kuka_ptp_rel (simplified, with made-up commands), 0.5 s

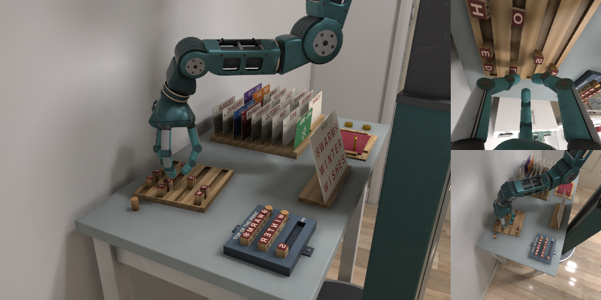R joints -51 7 86 -17 -69 -118, 315 312 68, -20 23 -95, -97 5 22, 24, tips 0 -20 152, 18 10 152, -17 10 152. Torso joints 825. Base. Camera -238 854 472, 55 -72 -43, -80 -60 -1

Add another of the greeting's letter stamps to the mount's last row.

PTP_REL {A1 9.80, A2 2.29, A3 -6.80, A4 2.32, A5 10.15, A6 3.63}
GRIP(24.3)
